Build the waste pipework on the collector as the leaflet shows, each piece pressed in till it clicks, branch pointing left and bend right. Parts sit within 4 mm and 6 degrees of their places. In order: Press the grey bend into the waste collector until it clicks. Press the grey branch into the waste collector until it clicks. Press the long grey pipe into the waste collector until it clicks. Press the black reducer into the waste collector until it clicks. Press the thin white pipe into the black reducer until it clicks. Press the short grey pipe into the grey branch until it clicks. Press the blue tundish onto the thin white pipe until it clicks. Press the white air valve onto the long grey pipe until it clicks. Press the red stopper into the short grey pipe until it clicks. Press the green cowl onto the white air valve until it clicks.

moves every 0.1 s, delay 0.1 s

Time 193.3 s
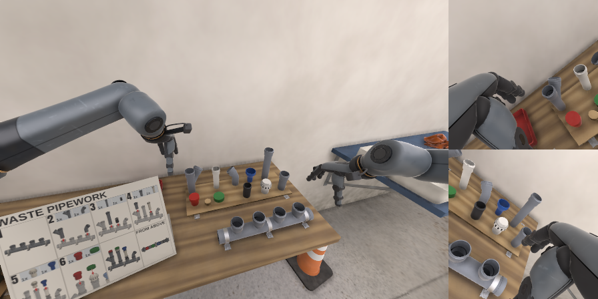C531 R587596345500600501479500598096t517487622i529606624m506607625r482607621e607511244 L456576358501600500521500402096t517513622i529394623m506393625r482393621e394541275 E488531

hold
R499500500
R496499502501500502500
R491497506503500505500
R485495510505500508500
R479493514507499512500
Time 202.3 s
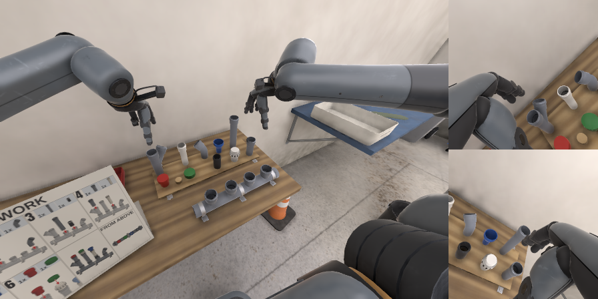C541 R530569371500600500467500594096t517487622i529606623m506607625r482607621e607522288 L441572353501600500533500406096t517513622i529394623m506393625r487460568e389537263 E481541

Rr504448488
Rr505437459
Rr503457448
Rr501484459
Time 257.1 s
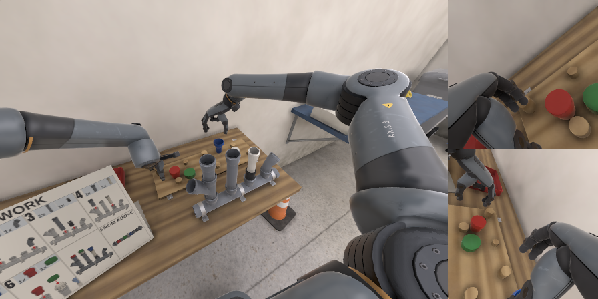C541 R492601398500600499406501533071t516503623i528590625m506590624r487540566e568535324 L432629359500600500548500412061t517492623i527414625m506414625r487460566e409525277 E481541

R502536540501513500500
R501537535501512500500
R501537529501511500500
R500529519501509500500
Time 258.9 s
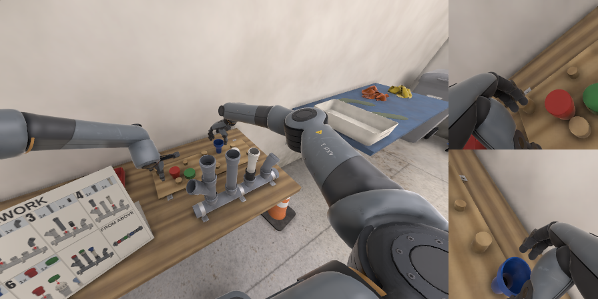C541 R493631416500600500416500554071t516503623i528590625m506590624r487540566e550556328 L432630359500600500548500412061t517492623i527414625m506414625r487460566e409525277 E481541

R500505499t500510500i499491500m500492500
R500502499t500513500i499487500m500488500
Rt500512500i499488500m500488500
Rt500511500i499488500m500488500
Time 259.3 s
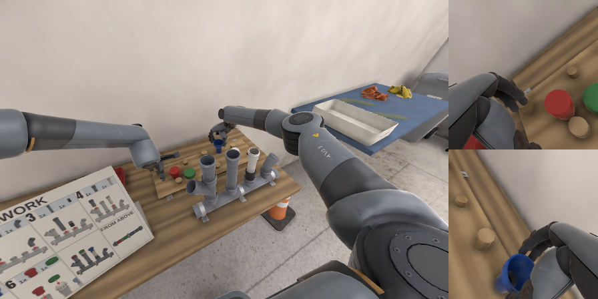C541 R493633416500600500416500554053t516512623i527581625m506581625r487540566e550557328 L432630359500600500548500412061t517492623i527414625m506414625r487460566e409525277 E481541

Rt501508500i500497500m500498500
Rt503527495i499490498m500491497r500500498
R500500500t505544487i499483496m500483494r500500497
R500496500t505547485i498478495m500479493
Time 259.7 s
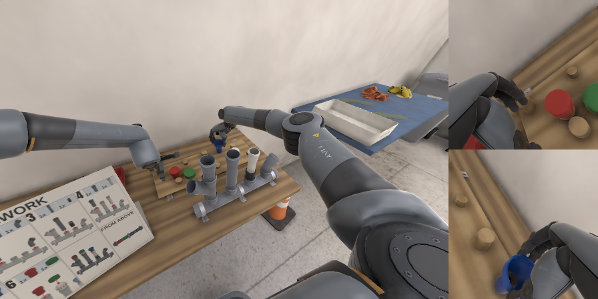C541 R494633416500600500416500554050t516513623i526579625m506580625r487540566e550557328 L432630359500600500548500412061t517492623i527414625m506414625r487460566e409525277 E481541

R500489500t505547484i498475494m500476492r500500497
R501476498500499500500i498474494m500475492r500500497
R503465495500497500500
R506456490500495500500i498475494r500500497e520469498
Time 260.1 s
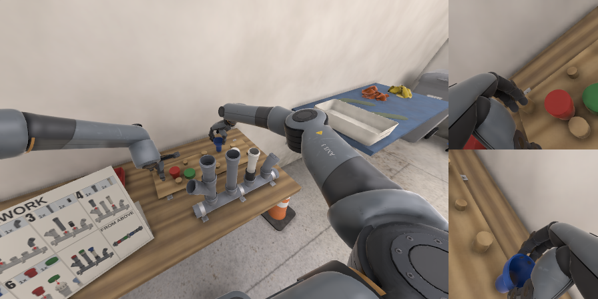C542 R494626415501600500415500553047t515515623i526578625m506579625r487540562e554551328 L432630359500600500548500412061t517492623i527414625m506414625r487460566e409525277 E481541

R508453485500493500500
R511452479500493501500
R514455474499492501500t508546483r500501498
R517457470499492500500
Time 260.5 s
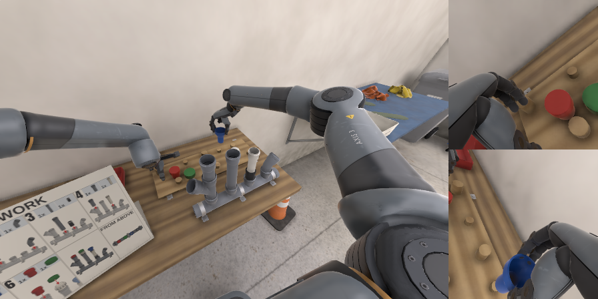C541 R498605408500600501411500545047t515515623i526578625m506579625r487540559e568537324 L432629359500600500548500412061t517492623i527414625m506414625r487460566e409525277 E481541

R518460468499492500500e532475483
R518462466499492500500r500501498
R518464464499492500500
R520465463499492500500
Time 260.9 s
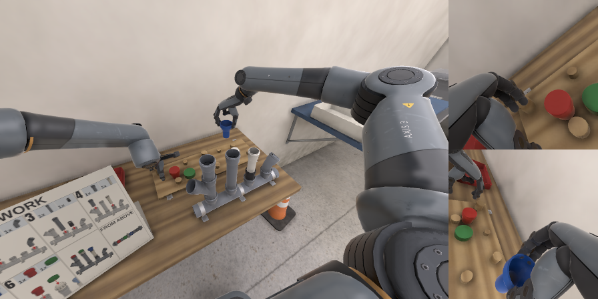C541 R506588393500600500406500534048t516515623i526578625m506579625r487542557e583528315 L432629359500600500548500412061t517492623i527414625m506414625r487460566e409525277 E481541

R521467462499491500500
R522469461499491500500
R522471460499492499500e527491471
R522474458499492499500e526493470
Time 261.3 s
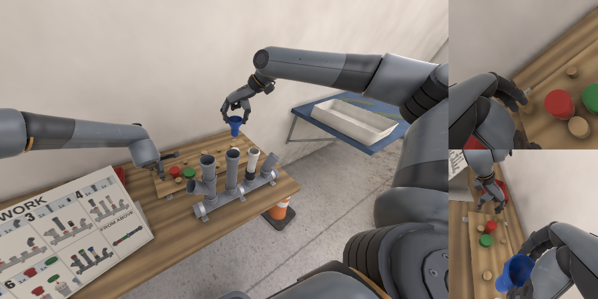C541 R515574377500600500402500522048t516515623i526578625m506579625r486542556e596524303 L432629359500600500548500412061t517492623i527414625m506414625r487460566e409525277 E481541

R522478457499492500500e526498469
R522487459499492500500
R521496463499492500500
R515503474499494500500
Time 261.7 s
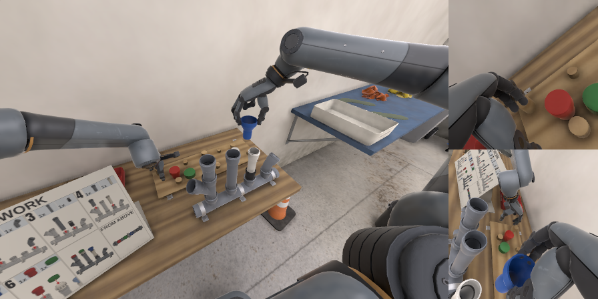C541 R524567358500600501400500510048t516515623i526578625m506579625r486542556e607525290 L432629359500600500548500412061t517492623i527414625m506414625r487460566e409525277 E481541

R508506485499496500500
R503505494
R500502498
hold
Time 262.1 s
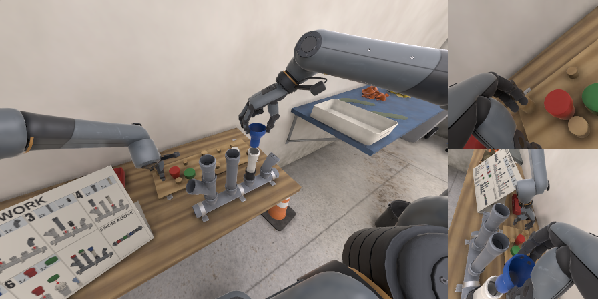C541 R528569352500600500400500505048t516515623i526578625m506579625r486542556e609526287 L432629359500600500548500412061t517492623i527414625m506414625r487460566e409525277 E481541

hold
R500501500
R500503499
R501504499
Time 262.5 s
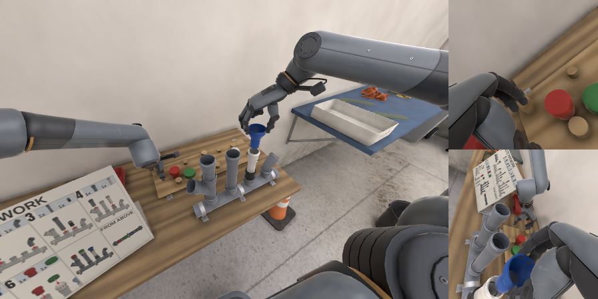C541 R528569352500600500400500505048t516515623i526578625m506579625r486542556e609526287 L432629359500600500548500412061t517492623i527414625m506414625r487460566e409525277 E481541

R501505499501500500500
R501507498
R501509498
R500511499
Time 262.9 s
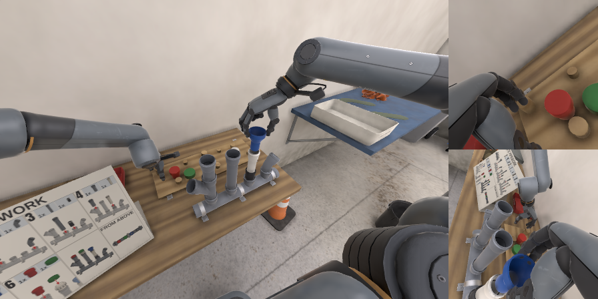C541 R528573351500600501400500505048t516515623i526578625m506579625r486542556e609526286 L432629359500600500548500412061t517492623i527414625m506414625r487460566e409525277 E481541

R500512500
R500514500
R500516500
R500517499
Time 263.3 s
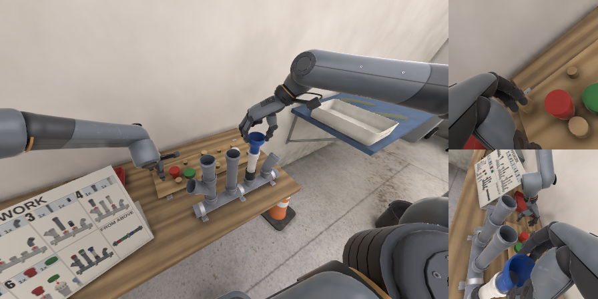C541 R528579352500600501400500505048t516515623i526578625m506579625r486542556e610527286 L432629359500600500548500412061t517492623i527414625m506414625r487460566e409525277 E481541

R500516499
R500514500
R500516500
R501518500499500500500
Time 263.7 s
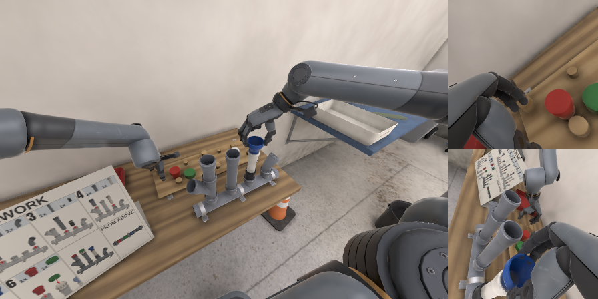C541 R528582353499600502400499505048t516514623i526578624m506579624r486542556e610528288 L432629359500600500548500412061t517492623i527414625m506414625r487460566e409525278 E481541

R501517501t505547484m500477493r500501500
R501512501
R501506500
R501501501
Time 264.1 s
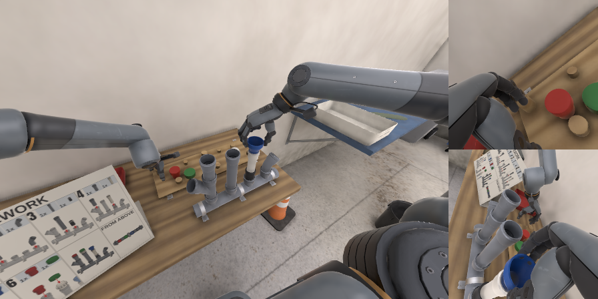C541 R528582352499600502400499506048t516514623i526577624m506579624r486543556e610528287 L432629359500600500548500412061t517492623i527414625m506414625r487460566e409525278 E481541

R501497501
R501496500
hold
hold
R500497500t502525495i499488498m500487497
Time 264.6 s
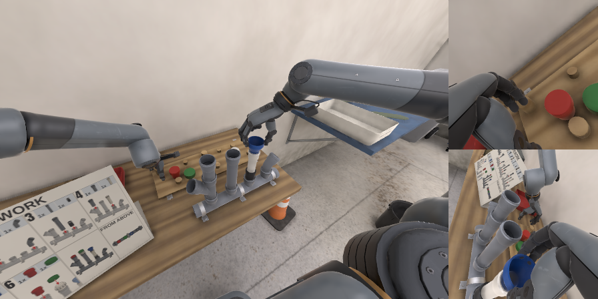C541 R528581351499600500400499505048t516514623i526578624m506579625r486543556e610528286 L432629359500600500548500412061t517492623i527414625m506414625r487460566e409525277 E481541

R500498500t500499500i500499500m500499500
Ri500501500m500501500
R500499500t500499500i500502500m500502500
R500497500t500499500i500502500m500502500
R500493500t500498500i500502500m500502500
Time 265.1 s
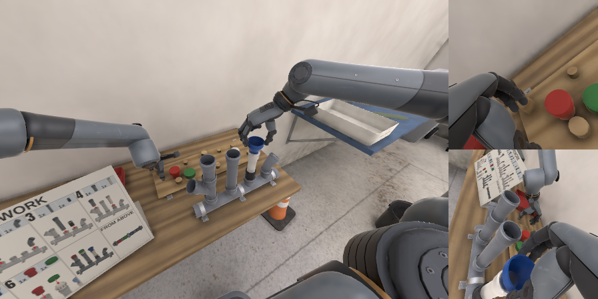C541 R528581352499600501400499505054t516511623i527581625m506582625r486543556e610527286 L432629359500600500548500412061t517492623i527414625m506414625r487460566e409525277 E481541

R499485502t500492500i501508500m500507500r500498504
R498481507t501490500i501512500m500511500r500497506
R495488518t501493500i501509500m500508500r500498507
R492500529t501498500i500503500m500503500r500499506
